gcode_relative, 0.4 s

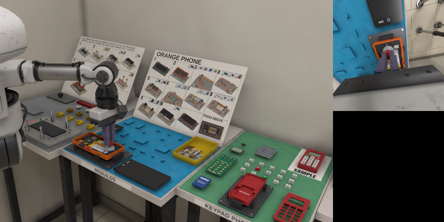R 608 35 60, 0 -2 -100, -100 0 0, 9. Base. Camera -25 -634 550, 75 53 -39, 59 -81 3

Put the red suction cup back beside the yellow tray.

G91 G1 X7.2 Y-3.5 Z19.6 A0.0 B0.0 C0.0 S0.4
